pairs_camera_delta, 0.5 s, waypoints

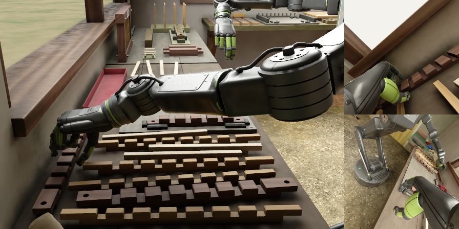R 215 -230 1415, 1 93 36, 4 36 -93, 43, tips 15 18 124, 24 75 125, 7 76 125, -10 40 66, -21 39 59. L -221 85 777, -39 86 33, 92 36 16, 26, tips 16 -18 125, 15 -72 126, 6 -45 64, -9 -41 57, -22 -41 52. Base. Camera 378, -1 -93 -36

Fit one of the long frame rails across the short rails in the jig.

R: position x=+0 y=+0 z=-1 grip=+1 thumb thumb_x=+0 thumb_y=+0 thumb_z=+0 middle middle_x=+0 middle_y=+0 middle_z=+0 ring ring_x=+0 ring_y=+0 ring_z=+0 little little_x=+0 little_y=+0 little_z=+0 | L: position x=+0 y=-35 z=-14 rotation rx=-0.2 ry=-2.6 rz=+6.7 grip=-3 thumb thumb_x=-1 thumb_y=-4 thumb_z=+0 index index_x=+0 index_y=-1 index_z=+0 middle middle_x=+0 middle_y=+0 middle_z=+8 ring ring_x=-1 ring_y=+1 ring_z=+7 little little_x=+1 little_y=+3 little_z=+7 | base forward=+0 left=+0 turn_left=+0.0
